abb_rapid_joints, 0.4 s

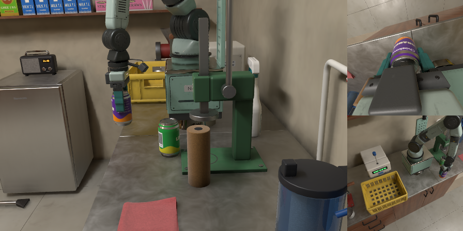R joints -38 32 -1 138 2 9 38, 251 163 1012, 0 0 -100, -5 -100 0, 67. Camera 66 1238 1338, 1 -94 -33, -100 1 -4
MoveAbsJ [-38.0,32.3,-0.6,138.3,2.2,9.5,38.1], vmax, fine, tool0;
g_MoveTo 66.5;

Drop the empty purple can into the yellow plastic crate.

MoveAbsJ [-35.5,25.8,-1.1,140.1,2.2,14.2,37.3], vmax, fine, tool0;
g_MoveTo 63.9;
